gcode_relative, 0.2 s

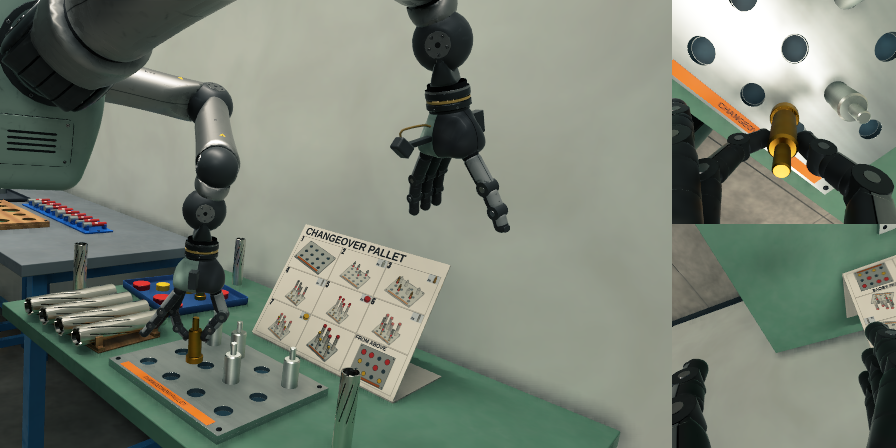R 563 -426 425, 35 0 -94, 1 100 0, 126, tips 0 -75 145, 23 74 147, 0 74 147, -23 74 147. L 334 -40 114, 1 1 -100, 82 -57 0, 18, tips 0 18 144, 23 -84 143, 0 -17 146, -23 -88 141. Base. Camera -30 -970 524, 56 81 -18, 83 -55 12

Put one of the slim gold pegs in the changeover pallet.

T2 G91 G1 X2.0 Y-46.5 Z0.7 A0.0 B0.0 C0.0 S2.6
